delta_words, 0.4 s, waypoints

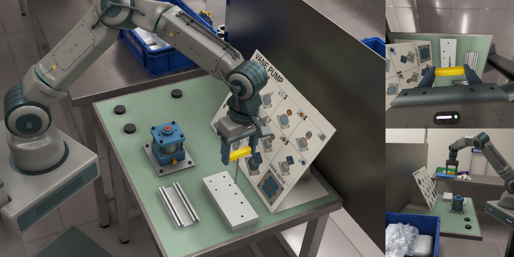R 124 815 858, -1 100 1, -86 0 -50, 69. Base. Camera 1047, 1 65 76, 100 -1 0

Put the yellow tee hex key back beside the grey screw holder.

R right 22 down 51 near 32 cw 5 close 10 B500500500
